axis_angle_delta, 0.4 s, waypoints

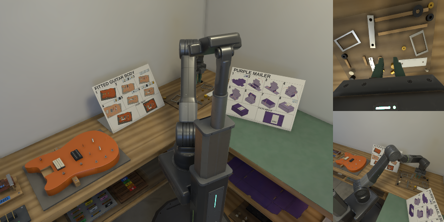R 586 -354 972, 0 0 -100, 25 -97 0, 24. Base. Camera -783 451 1869, 75 -31 -59, -40 -91 -4

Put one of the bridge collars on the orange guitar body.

position: 2.0 -5.8 -4.4; rotation: -0.92 -0.35 -0.15 0.3
